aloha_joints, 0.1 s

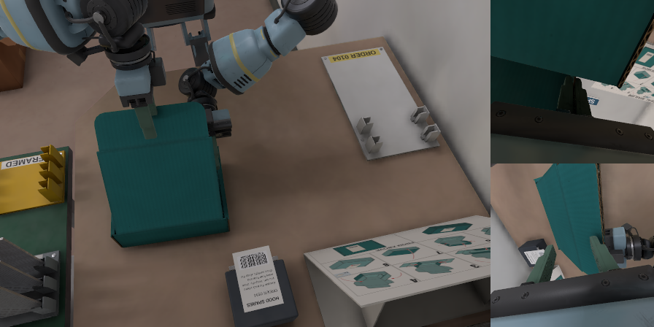R joints 136 14 -84 77 89 -97 -23, 593 -43 269, 25 -1 -97, -97 6 -25, 56. L joints 124 15 -124 107 -3 -90 126, 623 55 121, 100 -1 -8, 1 100 -5, 2. Torso joints 358. Base. Camera 1015 36 799, -48 11 -87, 23 97 0
[2.156, 0.264, -2.172, 1.869, -0.044, -1.564, 2.202, 0.02, 2.369, 0.236, -1.466, 1.342, 1.554, -1.688, -0.400, 0.51, 0.358, 0.000, 0.000, 0.000]

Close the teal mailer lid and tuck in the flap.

[2.154, 0.263, -2.171, 1.864, -0.045, -1.563, 2.205, 0.00, 2.326, 0.264, -1.477, 1.435, 1.527, -1.662, -0.338, 0.51, 0.358, 0.000, 0.000, 0.000]
